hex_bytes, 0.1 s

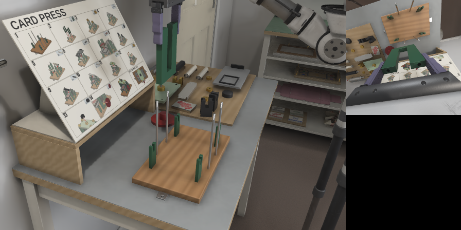R -7 214 809, 0 100 0, -39 0 -92, 96. Base. Camera 550, 2 48 88, 100 -4 0

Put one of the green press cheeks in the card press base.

81E8AF81C800800800412800800800
